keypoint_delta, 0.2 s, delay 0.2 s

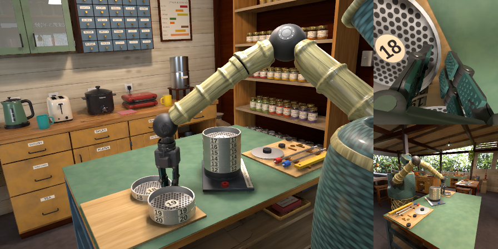R -89 490 914, 0 100 0, 97 0 -24, 24. Camera 529, -2 27 96, 100 6 0

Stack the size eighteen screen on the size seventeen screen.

R500499500522500494478500505
